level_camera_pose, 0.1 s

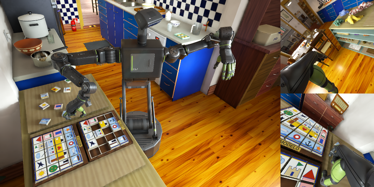R -351 756 690, -1 100 0, -94 0 -33, 32, tips 16 14 109, 15 80 110, 7 44 74, -10 40 66, -22 39 59. L 487 502 851, 0 100 0, -10 0 100, 96, tips 15 12 123, 21 -106 124, 4 -106 125, -13 -107 122, -28 -104 102. Base. Camera 813, 3 62 78, 100 -4 0
R412689422499600500406500467032t500500500i500500500m500500500r500500500l500500500 L622626463500600500490500600096t500500500i500500500m500500500r500500500l500500500 B500500500

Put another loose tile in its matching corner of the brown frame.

R403690430500600501403500476032m500500499l500500499
